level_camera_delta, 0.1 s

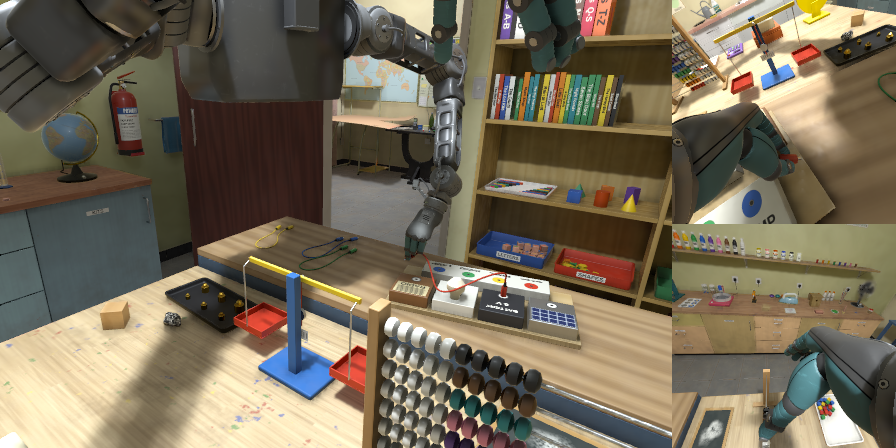R 128 -27 369, 39 89 22, 53 -1 -85, 96, tips 15 -12 123, 21 106 124, 4 106 125, -13 107 122. L 214 460 1078, -11 97 20, 54 -11 84, 1, tips 14 -35 125, 16 -57 126, 7 -44 63, -10 -42 56. Base. Camera 539, 1 33 95, 100 -2 0

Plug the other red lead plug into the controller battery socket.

L540470481489508493499t502480493i503519492m500500500r500500500 B500500500
